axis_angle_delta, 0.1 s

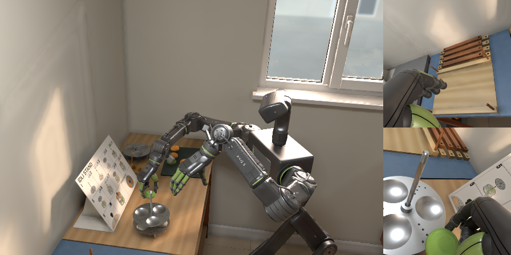R 557 -188 121, -7 16 -98, 93 36 -1, 30, tips 15 16 124, 15 77 125, 6 45 66, -10 41 59, -21 41 53. L 502 202 422, 0 0 -100, -100 0 0, 96, tips 15 12 123, 21 -106 124, 4 -106 125, -13 -107 122, -28 -104 102. Base. Camera 869 1217 1194, -30 -84 -45, -94 33 3

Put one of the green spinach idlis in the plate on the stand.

right position: 3.5 4.4 0.1; rotation: 0.05 -0.91 -0.40 0.4; gripper: 1.5; thumb: 0.0 0.6 -0.1; index: 0.0 -0.6 -0.1; middle: 0.0 0.0 0.0; ring: 0.0 0.0 0.1; little: 0.1 -0.1 0.0
left position: 0.0 0.1 0.0; rotation: -0.83 -0.54 -0.15 0.1
base: 0.0 0.0 0.0
